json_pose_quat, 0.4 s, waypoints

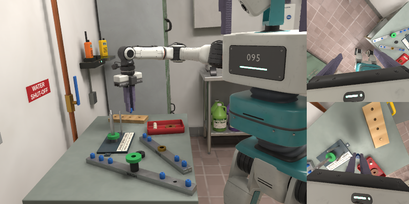R 340 -528 113, 1 -2 -100, -98 -22 0, 16. L 381 206 455, 0 -1 -100, 29 -96 0, 128. Base. Camera 787 524 459, -46 -85 -27, -87 49 -6
{"right": {"position": [0.340, -0.528, 0.113], "rotation": [0.005, 0.780, -0.626, 0.008], "gripper": 0.016}, "left": {"position": [0.381, 0.206, 0.455], "rotation": [0.002, 0.989, 0.148, -0.002], "gripper": 0.128}, "base": [0.000, 0.000, 0.000]}

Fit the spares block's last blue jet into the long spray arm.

{"right": {"position": [0.345, -0.425, 0.121], "rotation": [0.000, 0.794, -0.608, 0.001], "gripper": 0.000}, "left": {"rotation": [0.003, 0.989, 0.148, -0.001]}}
